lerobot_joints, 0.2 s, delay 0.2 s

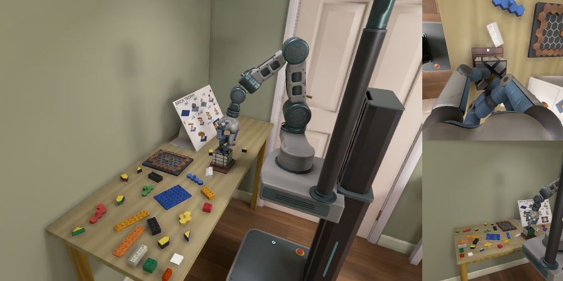R joints 74 -90 4 136 -6 29 63, 397 -49 113, 15 13 -98, 71 -70 2, 21, tips 0 -20 157, -23 0 97, 0 20 158, 14 0 131. Torso joints 577. Base. Camera 29 944 701, 35 -81 -47, -91 -42 4
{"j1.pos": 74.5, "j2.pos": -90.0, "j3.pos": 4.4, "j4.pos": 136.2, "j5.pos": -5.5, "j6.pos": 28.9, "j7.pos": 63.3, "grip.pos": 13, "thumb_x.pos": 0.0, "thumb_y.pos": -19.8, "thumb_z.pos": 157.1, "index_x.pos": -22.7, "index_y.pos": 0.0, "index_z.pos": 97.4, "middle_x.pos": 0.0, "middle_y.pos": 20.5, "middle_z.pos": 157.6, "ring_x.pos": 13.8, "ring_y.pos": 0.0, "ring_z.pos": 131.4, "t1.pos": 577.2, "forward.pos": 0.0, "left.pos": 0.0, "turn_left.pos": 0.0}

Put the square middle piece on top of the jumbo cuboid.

{"j1.pos": 74.3, "j2.pos": -89.8, "j3.pos": 5.2, "j4.pos": 136.6, "j5.pos": -5.5, "j6.pos": 27.7, "j7.pos": 63.2, "grip.pos": 4, "thumb_x.pos": 0.0, "thumb_y.pos": -16.5, "thumb_z.pos": 155.6, "index_x.pos": -23.4, "index_y.pos": 0.0, "index_z.pos": 98.4, "middle_x.pos": 0.0, "middle_y.pos": 14.7, "middle_z.pos": 155.0, "ring_x.pos": 16.6, "ring_y.pos": 0.0, "ring_z.pos": 128.8, "t1.pos": 577.2, "forward.pos": 0.1, "left.pos": 0.0, "turn_left.pos": 0.0}
